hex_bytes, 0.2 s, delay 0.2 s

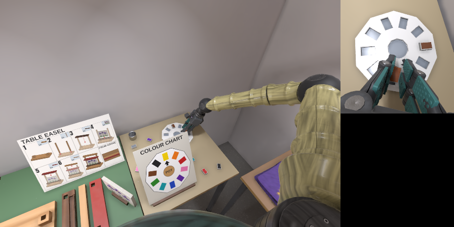R 106 816 701, -44 90 1, 3 0 100, 19. Base. Camera 878, 0 69 72, 100 0 0

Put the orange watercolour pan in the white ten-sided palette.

7FA7FC801800800800EAF800800800
